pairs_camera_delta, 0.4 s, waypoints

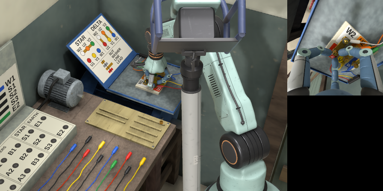R 45 -48 2001, -3 73 68, 34 -63 70, 20, tips 0 -18 132, 15 9 133, -16 9 132. Base. Camera 1344, 2 -74 -67

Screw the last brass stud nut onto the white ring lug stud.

position x=+0 y=-1 z=-1 rotation rx=+1.1 ry=-33.7 rz=-31.4 grip=+1 thumb thumb_x=+0 thumb_y=-1 thumb_z=+0 index index_x=+0 index_y=+0 index_z=+0 middle middle_x=+0 middle_y=+0 middle_z=+0
